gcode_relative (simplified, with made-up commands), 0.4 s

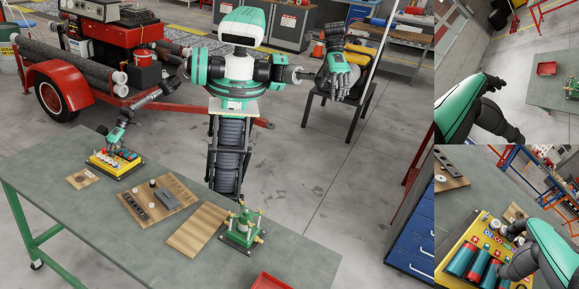R 235 -607 84, -1 0 -100, 84 -54 0, 55, tips 14 12 124, 23 83 125, 7 82 125, -10 40 66, -22 39 59. L 536 291 643, 0 0 -100, -99 -12 0, 96, tips 15 12 123, 21 -106 124, 4 -106 125, -13 -107 122, -28 -104 102. Base. Camera 1637 -149 1103, -83 4 -55, 0 100 7

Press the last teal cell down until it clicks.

T1 G91 G1 X5.5 Y1.4 Z22.2 A0.0 B0.0 C0.0 S35.4
T1 M100 (thumb) -0.9 14.2 -0.5
T1 M100 (index) 0.0 -12.6 0.0
T1 M100 (middle) 0.0 -12.7 0.0
